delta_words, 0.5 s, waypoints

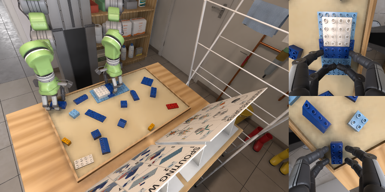R -318 575 456, 0 100 0, 9 0 -100, 41, tips 18 -28 146, 18 29 147, -18 29 147, -18 -29 147. L -86 569 605, 0 100 0, -61 0 79, 62, tips 18 37 146, 18 -40 146, -18 -7 140, -18 7 140. Base. Camera 1448, 11 71 69, 99 -15 0

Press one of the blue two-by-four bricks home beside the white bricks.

R down 2 tipaway 0 open 1t500500500i500500500m500500500r500500500 L right 9 up 20 near 12 tipaway 0 open 22t500511500i500490500m500466506r500534506 B500500500
